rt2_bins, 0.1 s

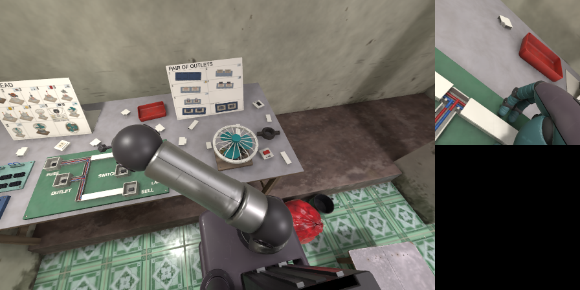R 551 438 855, 0 -2 -100, 100 2 0, 38, tips 15 18 124, 26 71 125, 7 71 125, -10 42 58, -22 41 52. Base. Camera 11 143 1607, 54 -11 -83, -20 -98 0

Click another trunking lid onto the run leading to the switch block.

0 128 125 136 128 128 126 150 128 128 128 128 127 128 128 127 128 128 126 129 129 127 131 128 128 128
